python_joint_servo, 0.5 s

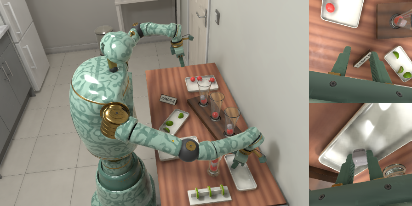R joints 80 26 -68 44 119 -118 -94, 597 -271 21, -21 14 -97, -51 -86 -1, 24. L joints 115 69 -88 119 134 -117 -91, 448 318 242, 18 -1 -98, -1 -100 0, 38. Torso joints 286. Base. Camera 228 -1043 1083, 2 77 -64, 99 -9 -8
right.servo_j([1.389, 0.446, -1.190, 0.768, 2.077, -2.053, -1.643])
right.gripper.move(0.024)
left.servo_j([2.004, 1.205, -1.529, 2.084, 2.338, -2.034, -1.585])
left.gripper.move(0.038)
torso.move(0.286)
base.move(0.000, 0.000, 0.000)

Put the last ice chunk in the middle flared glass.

right.servo_j([1.438, 0.486, -1.191, 0.857, 2.161, -2.147, -1.535])
right.gripper.move(0.022)
